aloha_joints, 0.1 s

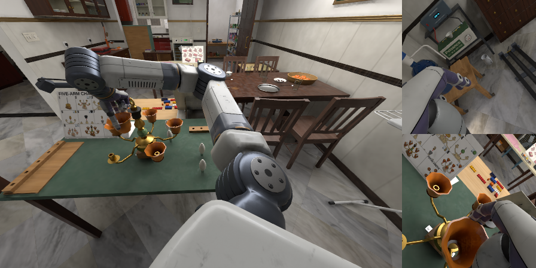R joints 108 54 -89 106 67 -105 89, 557 -312 1093, -1 -1 -100, 71 -70 0, 74, tips 16 2 124, 23 92 125, 6 89 125, -10 43 55, -22 42 51. L joints 130 98 -106 113 65 -83 42, 448 551 1077, 8 4 -100, -86 -50 -9, 96, tips 15 10 124, 24 -101 126, 6 -104 125, -10 -40 66, -22 -39 59. Torso joints 652. Base. Head -63 40. Camera 89 -76 1374, 35 -68 -64, -89 -46 0
[2.269, 1.715, -1.845, 1.964, 1.140, -1.450, 0.730, 1.00, 0.015, 0.010, 0.124, 0.024, -0.101, 0.126, 0.006, -0.104, 0.125, -0.010, -0.040, 0.066, -0.022, -0.039, 0.059, 1.885, 0.941, -1.557, 1.855, 1.168, -1.833, 1.553, 0.77, 0.016, 0.002, 0.124, 0.023, 0.092, 0.125, 0.006, 0.089, 0.125, -0.010, 0.043, 0.055, -0.022, 0.042, 0.051, 0.652, 0.000, 0.000, 0.000, -1.093, 0.693]

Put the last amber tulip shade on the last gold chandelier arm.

[2.270, 1.717, -1.844, 1.964, 1.141, -1.451, 0.728, 1.00, 0.015, 0.011, 0.123, 0.024, -0.104, 0.125, 0.006, -0.104, 0.125, -0.010, -0.040, 0.066, -0.021, -0.039, 0.059, 1.813, 0.857, -1.613, 1.811, 1.110, -1.718, 1.579, 0.61, 0.016, 0.017, 0.125, 0.022, 0.080, 0.126, 0.006, 0.085, 0.124, -0.010, 0.043, 0.055, -0.021, 0.041, 0.051, 0.652, 0.000, 0.000, 0.000, -1.092, 0.693]
